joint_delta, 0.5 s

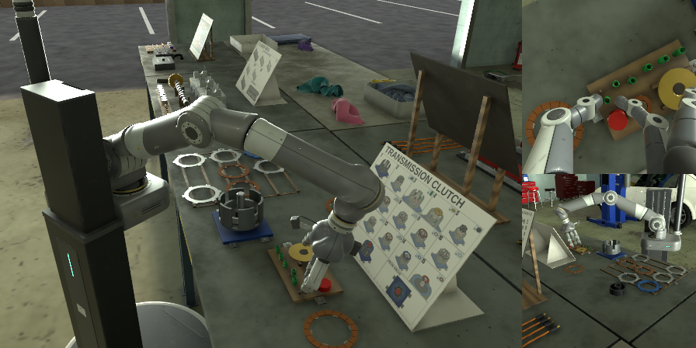R joints 89 58 15 52 -55 112 -139, 113 -639 891, -15 31 -94, 90 44 0, 21, tips 0 -23 176, 30 123 159, 0 21 178, -30 124 157. Torso joints 672. Base. Camera -611 -1086 1601, 69 57 -45, 64 -77 0

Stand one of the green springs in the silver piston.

R501503501503504490507494t500504500i500502498m500495500r500500500 B500500500
